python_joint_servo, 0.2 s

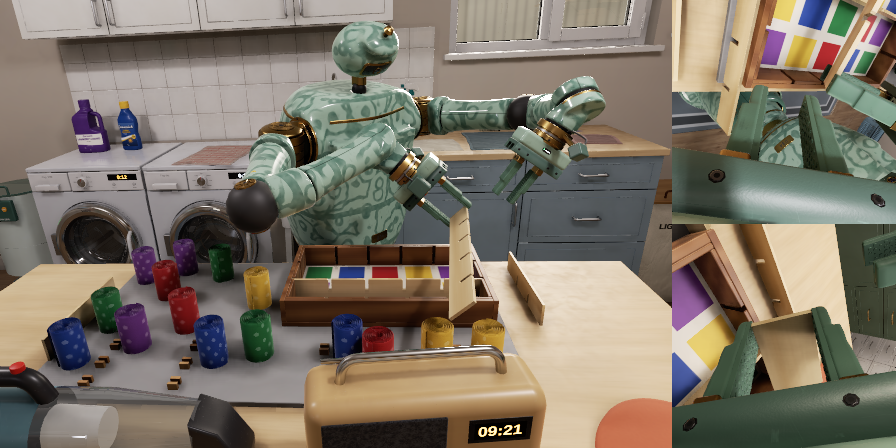R joints 91 48 -74 140 -154 87 -59, 474 -98 166, 62 45 -64, 50 40 77, 43. L joints 105 12 -77 61 161 -118 56, 536 -24 203, -36 -43 -83, -51 -65 56, 26. Torso joints 277. Base. Camera 1014 -837 504, -73 58 -37, 63 77 -4
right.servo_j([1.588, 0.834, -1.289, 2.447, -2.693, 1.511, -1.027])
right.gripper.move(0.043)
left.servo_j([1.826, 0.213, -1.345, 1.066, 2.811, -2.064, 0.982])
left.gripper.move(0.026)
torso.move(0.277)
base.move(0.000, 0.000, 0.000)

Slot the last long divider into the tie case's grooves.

right.servo_j([1.514, 0.747, -1.290, 2.419, -2.758, 1.375, -1.031])
right.gripper.move(0.034)
